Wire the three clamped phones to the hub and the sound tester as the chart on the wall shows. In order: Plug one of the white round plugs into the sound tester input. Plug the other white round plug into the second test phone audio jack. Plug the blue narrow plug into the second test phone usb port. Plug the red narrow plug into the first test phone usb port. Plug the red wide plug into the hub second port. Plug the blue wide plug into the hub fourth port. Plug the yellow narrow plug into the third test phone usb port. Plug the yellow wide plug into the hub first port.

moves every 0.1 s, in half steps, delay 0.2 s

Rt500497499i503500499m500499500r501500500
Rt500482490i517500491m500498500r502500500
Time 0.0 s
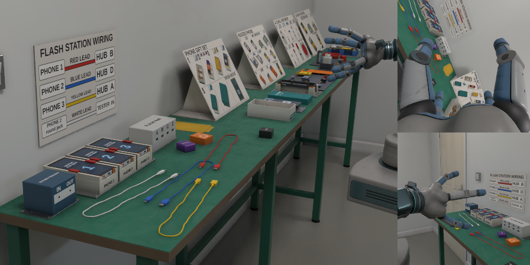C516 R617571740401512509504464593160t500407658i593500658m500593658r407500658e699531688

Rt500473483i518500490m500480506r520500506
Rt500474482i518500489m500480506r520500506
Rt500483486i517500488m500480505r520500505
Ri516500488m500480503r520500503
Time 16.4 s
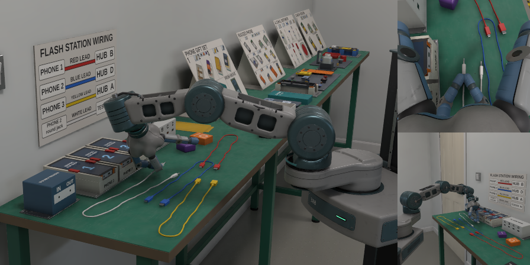C516 R478642668529579553536543417117t500374636i628500634m500510654r491500654e511581609

R487448446495462502500
R486456444495462502500
R484464440496464500500
R481468436496464500500
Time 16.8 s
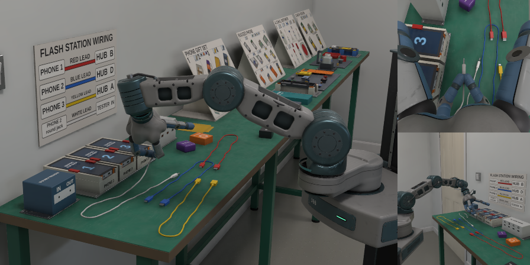C516 R475630659514582556555540427117t500374636i628500634m500510654r491500654e521570599

R479476435496462500500
R480480434493462501500
R478482433493464501500
R478486433494464499500
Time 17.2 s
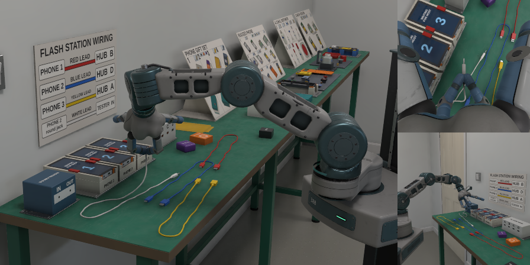C516 R471625646498584555573538444117t500374636i628500634m500510654r491500654e531565590

R477492432494462499500
R475494431494462499500
R472496432494462499500
R471500433494462499500
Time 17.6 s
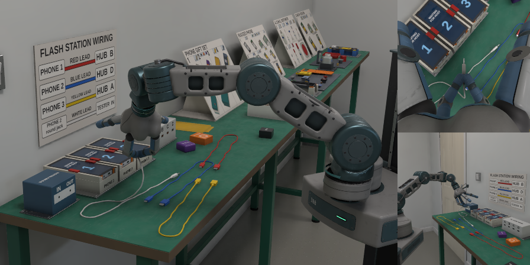C516 R465622629484587547587535466117t500374636i628500634m500510654r491500654e540562583

R473502434495462497500
R473504434495462497500
R468510436495464497500
R467512438495464497500
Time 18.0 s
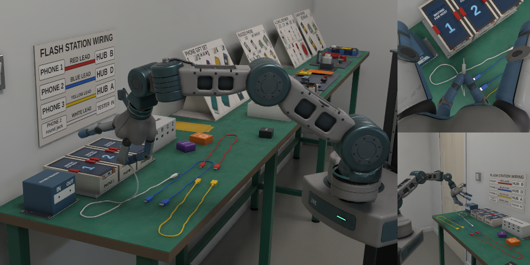C516 R460622617475588540594533487117t500374636i628500634m500510654r491500654e543561580

R464516439495462497500
R464520443495462497500
R461524449495462497500
R457530453495464497500
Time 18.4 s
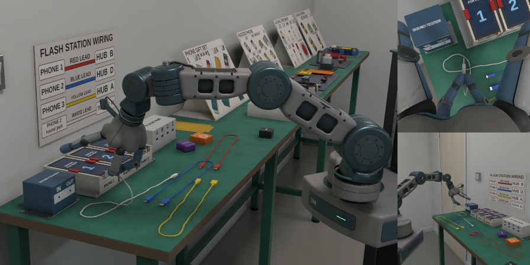C516 R452626602467590528594530515117t500374636i628500634m500510654r491500654e543563578

R453538460497468496500
R450542470497472496500
R455542482496482498500
R464536495497492501500
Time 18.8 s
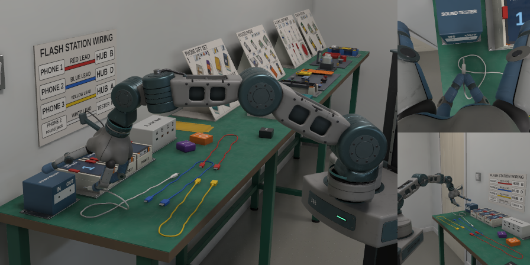C516 R444632594465592519590527534117t500374636i628500634m500510654r491500654e538567579

R478524500499496502500
R487512503
hold
hold
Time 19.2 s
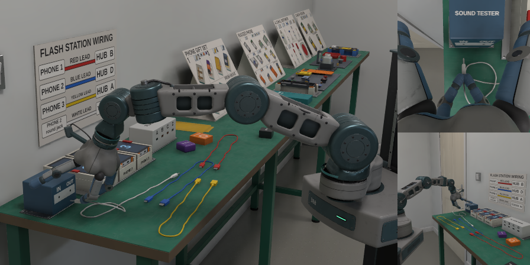C516 R437639592465592516588527540117t500374636i628500634m500510654r491500654e532572580

hold
R495500502501502503500
R488500505502506505500
R478500507503508508500
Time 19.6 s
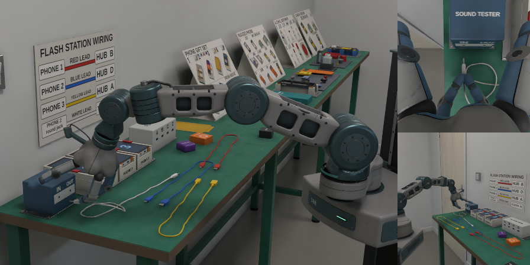C516 R437639593464592516588527540117t500374636i628500634m500510654r491500654e532572581

R473500509503510511500
R473502509503508511500
R478502509503506508500
R481500506
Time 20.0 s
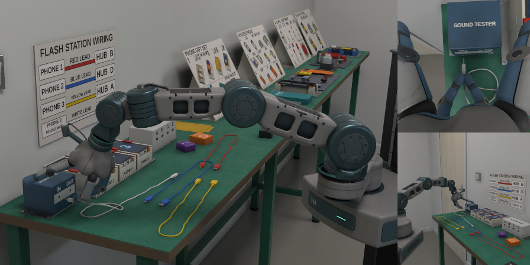C516 R432639594460589520588532535117t500374636i628500634m500510654r491500654e530574580

R486500506
R491500504
R494498504
hold
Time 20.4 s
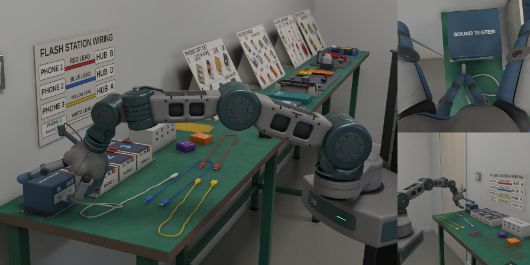C516 R429639595458588521588534534117t500374636i628500634m500510654r491500654e527576580

R495500504
hold
hold
R490500506
R486500509
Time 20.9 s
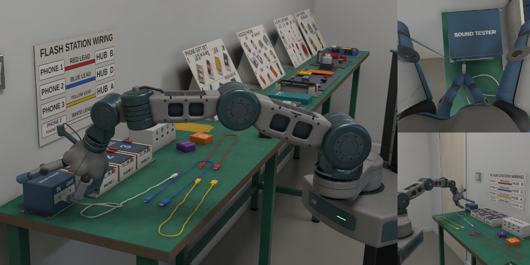C516 R429639595458588521588534534117t500374636i628500634m500510654r491500654e527576580

R481500511
R477498513
R474500516
R476502517
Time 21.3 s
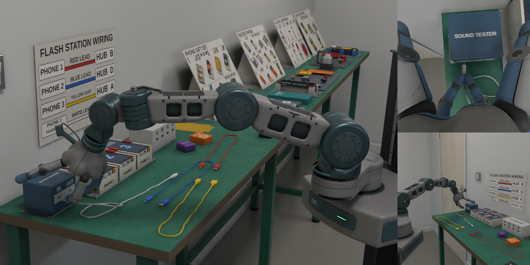C516 R428639595459589521588533534117t500374636i628500634m500510654r491500654e525576581

R476502517500502504500
R480506517r508500495
R495508504r509500495
R505506498r510500494
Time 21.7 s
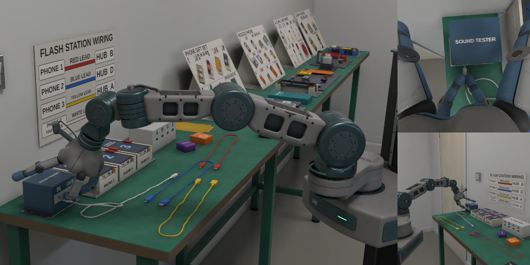C516 R425638597458588521588534533122t500374636i628500634m500515656r491500653e523577582

R509508496
R514506494
R514506494
hold
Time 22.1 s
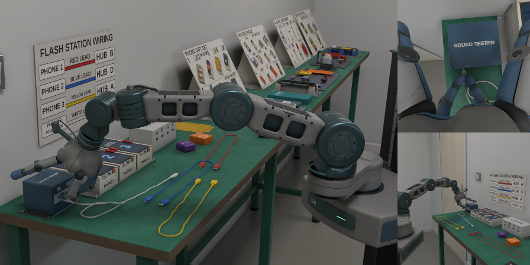C516 R425638597457588521588535533122t500374636i628500634m500514656r491500653e524577582

R507504495
hold
R504502497
R502502501
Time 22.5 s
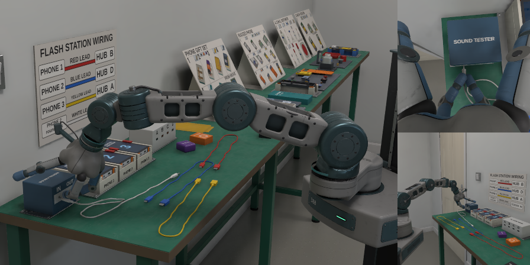C516 R426639597457588521588535533120t500374636i628500634m500513655r497500650e525576582

hold
hold
hold
hold
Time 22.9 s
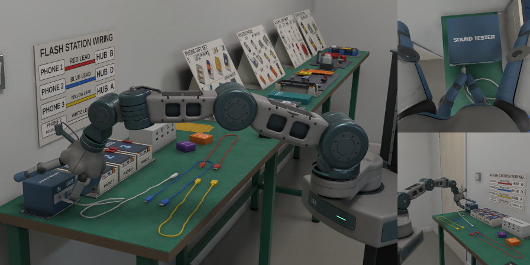C516 R427639596458588521588534533120t500374636i628500634m500513655r497500650e525576581

hold
hold
hold
Rm500494498r502500501
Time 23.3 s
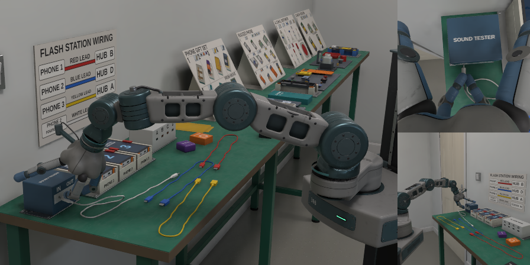C516 R427639596458588521588534533120t500374636i628500634m500513655r497500650e525576581

Rm500505502r485500508
hold
hold
Rr482500508
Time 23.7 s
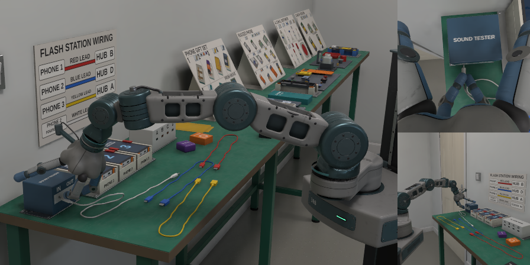C516 R427639596458588521588534533121t500374636i628500634m500514656r496500651e525576581

R499504497r482500508
Rr482500507
Rr482500507
Rr482500507
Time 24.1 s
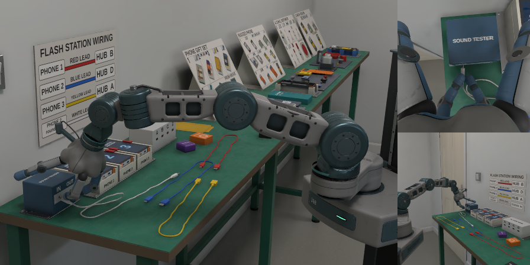C516 R427638597457588521588535533125t500374636i628500634m500518657r490500654e525576582

Rr482500507
Rr495500502
Rm500501500r505500498
Rm500502501r509500497
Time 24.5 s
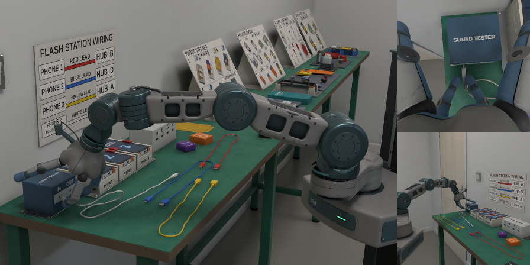C516 R427639596458588521588534533125t500374636i628500634m500517657r474500660e525576581

hold
R500500500500498500500
R503502499500496500500m500502501
R504504500502494501500
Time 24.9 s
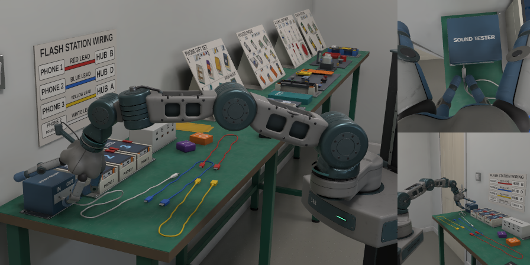C516 R427639596458588521588534533125t500374636i628500634m500518657r480500658e525576581

R509504500502492501500m500501501e516502499
R509504500502490501500e518504500
R506504501502492501500m500499500
Rr501500500
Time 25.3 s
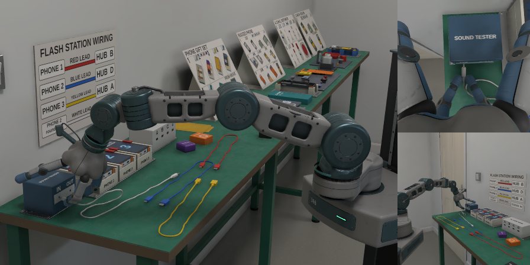C516 R428639596457588520586534537126t500374636i628500634m500519658r481500658e527576581

R500502500500498500500m500499499
Rm500499499
hold
hold
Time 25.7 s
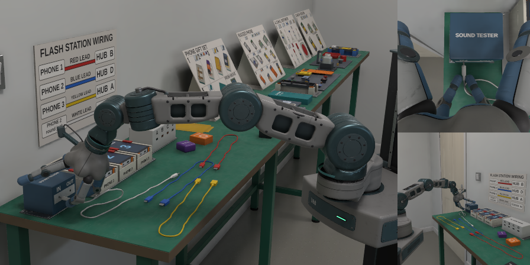C516 R428640596455587519585534541126t500374636i628500634m500519658r482500658e529577582

hold
Rm500484492r517500491
Rm500483491
Rm500492500r517500491
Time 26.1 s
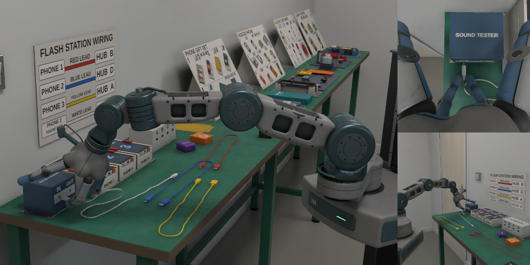C516 R429640596455587519585534541125t500374636i628500634m500518658r482500658e529576582

Rm500483490r517500490
hold
Rm500482488r515500491
hold
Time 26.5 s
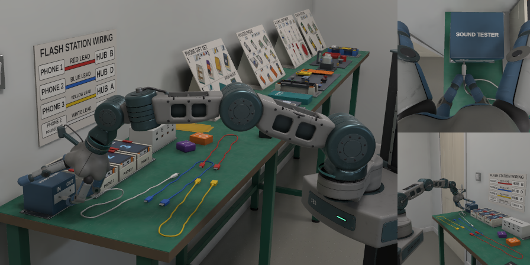C516 R429640596455588519585534541122t500374636i628500634m500514658r487500656e529576581

hold
hold
R494500504
R488498505
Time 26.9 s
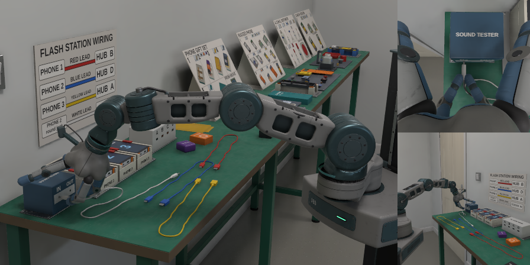C516 R429640596455588519585534541121t500374636i628500634m500513656r487500655e529576582

R484498510
R478498511
R475498514
R474498516
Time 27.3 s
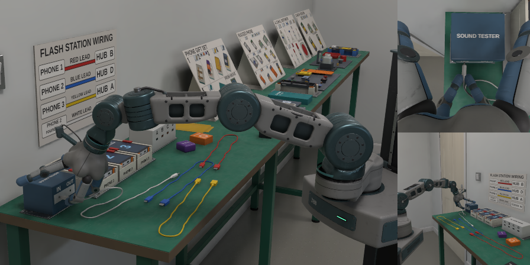C516 R428640596456588519585533541121t500374636i628500634m500514656r486500656e527577582

R475498519500502504500
hold
R482496518
R488496514
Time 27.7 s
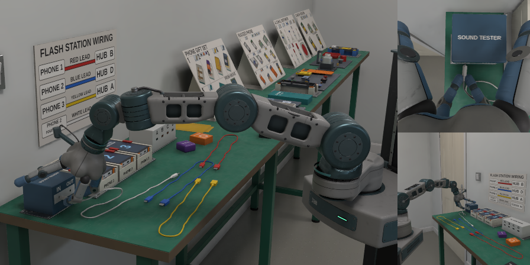C516 R427640596457588518585533541122t500374636i628500634m500515656r486500655e525577583

R496496507
R502496505
R501498503
hold
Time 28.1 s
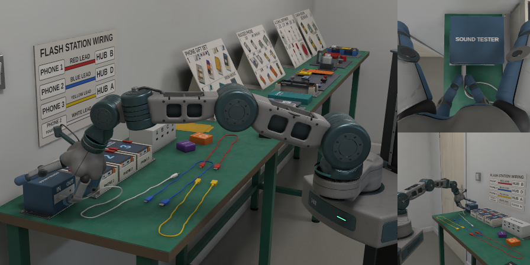C516 R427640597456588519585534541120t500374636i628500634m500513655r486500656e527577583

hold
R498496499m500508500r493500500
hold
Rr492500499
Rm500507499
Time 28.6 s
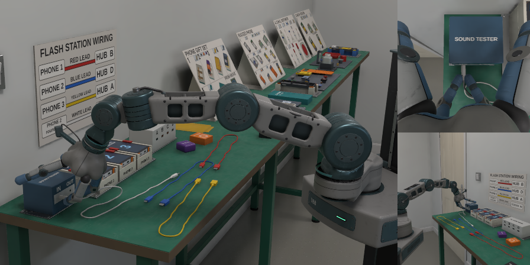C516 R427640597455587519585535540124t500374636i628500634m500517655r482500656e527577583

Rm500501501r500500501
Rm500498502r503500502
R502502501m500495502r505500502
R501502503m500497501r503500501
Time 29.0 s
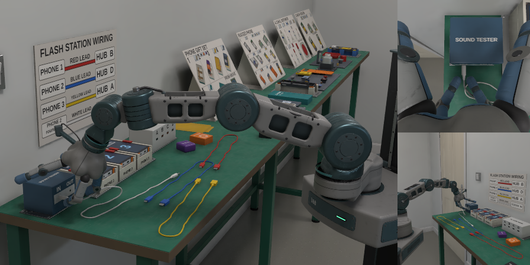C516 R427640597455587519585535540129t500374636i628500634m500522655r478500656e527577582

Rm500498501
hold
hold
R503490499502500505500
R507478499505500512500
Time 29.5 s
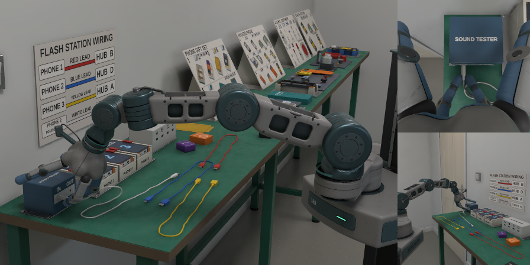C516 R427640597455587519585534541125t500374636i628500634m500518657r482500657e527577582

R515460501511504519500
R522448505512510524500
R527440514512518524500
R528436524511526519500
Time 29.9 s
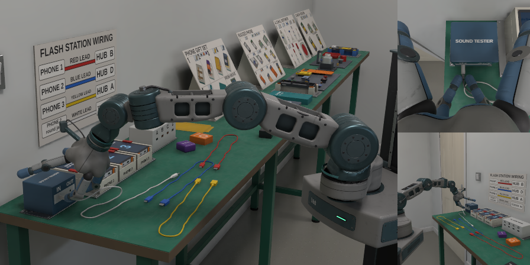C516 R428635597449583522582539541125t500374636i628500634m500518658r482500657e532575580

R530432538508534511500
R532428552504538505500
R534430565502540501500
R535436572501540498500
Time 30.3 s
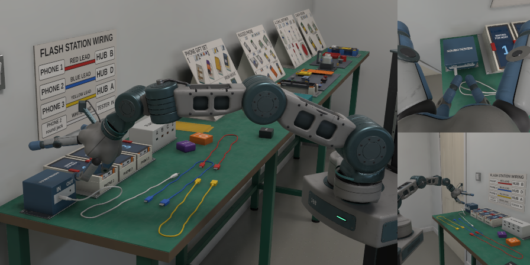C516 R435620604444573539583549528125t500374636i628500634m500518658r482500657e540568575

R532446577501540498500
R530452581501540498500
R529460584501540498500
R524468580501536498500
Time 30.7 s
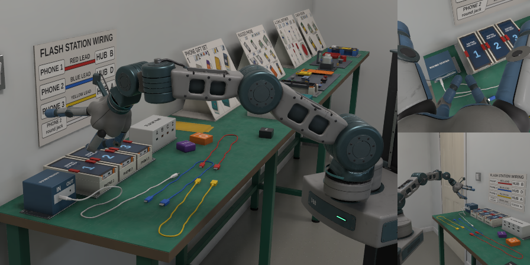C516 R441608617455573551587549507125t500374636i628500634m500518658r482500657e537564577

R518478561501526498500
R512488538498516499500
R507494517498508499500
hold
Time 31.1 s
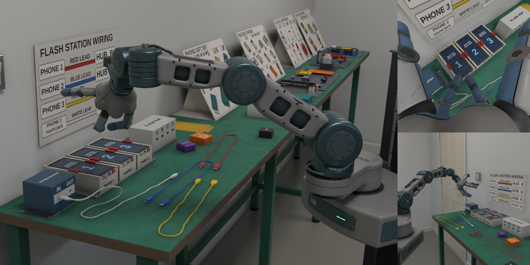C516 R446601632469573561586549486125t500374636i628500634m500518658r482500657e529561583

hold
hold
R506506505500506500500
R514512512500512500500
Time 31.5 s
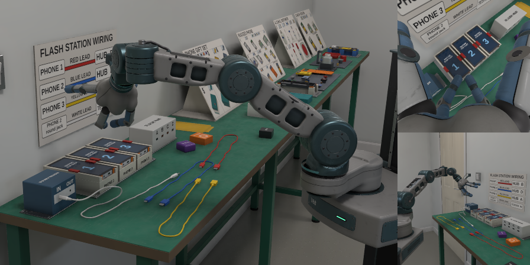C516 R447601635471573561586548483125t500374636i628500634m500518658r482500657e527561584

R526522520500520500500
R538530526498528499500e493500510
R546538533496534498500e490500515
R549540536496536498500e486502518
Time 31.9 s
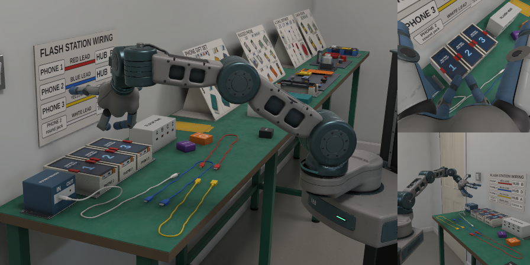C516 R450603637476573563584549476125t500374636i628500634m500518658r482500657e526562585

R550542535496536498500e488504519
R550542535496536498500e485508521
R550544535496536498500e485504524
R551546535496538498500e486506527
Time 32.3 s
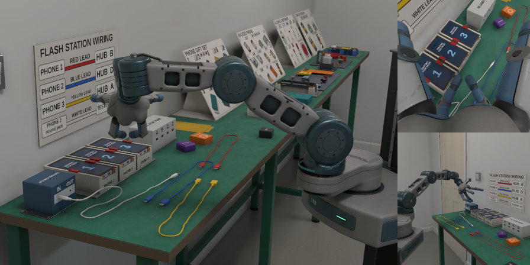C516 R461611644492575566576547455125t500374636i628500634m500518658r482500657e524562588

R550546535498538499500
R547546535497538501500
R546548533496536500500
R544550532496536500500
